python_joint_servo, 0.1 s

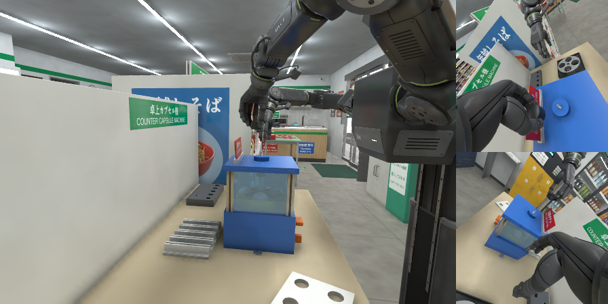R joints 126 78 -121 119 121 -59 -41, 413 -247 1056, 1 1 -100, 29 96 2, 70, tips 13 -2 104, 20 80 105, 5 80 105, -9 34 56, -18 33 50. L joints 131 39 -116 117 113 -42 8, 440 35 1121, 0 1 -100, -46 89 1, 23, tips 13 -21 104, 18 -57 106, 3 -57 105, -11 -50 102, -23 -52 91. Torso joints 728. Base. Camera 412 766 1142, 15 -98 -14, -99 -15 1
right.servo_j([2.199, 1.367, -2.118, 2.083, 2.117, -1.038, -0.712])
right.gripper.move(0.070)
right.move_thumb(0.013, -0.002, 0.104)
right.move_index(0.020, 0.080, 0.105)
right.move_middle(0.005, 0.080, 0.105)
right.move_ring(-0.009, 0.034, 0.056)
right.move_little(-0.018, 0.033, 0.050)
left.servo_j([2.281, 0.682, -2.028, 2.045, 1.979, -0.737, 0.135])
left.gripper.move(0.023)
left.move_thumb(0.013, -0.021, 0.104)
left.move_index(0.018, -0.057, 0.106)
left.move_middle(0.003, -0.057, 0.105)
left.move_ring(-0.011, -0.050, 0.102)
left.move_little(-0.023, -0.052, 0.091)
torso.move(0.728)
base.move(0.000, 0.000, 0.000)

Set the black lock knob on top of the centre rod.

right.servo_j([2.194, 1.368, -2.117, 2.063, 2.131, -1.063, -0.760])
right.move_index(0.020, 0.081, 0.105)
right.move_ring(-0.009, 0.034, 0.055)
left.servo_j([2.295, 0.542, -2.119, 2.104, 1.811, -0.573, 0.405])
left.gripper.move(0.009)
left.move_thumb(0.014, -0.041, 0.098)
left.move_index(0.017, -0.045, 0.102)
left.move_middle(0.003, -0.049, 0.103)
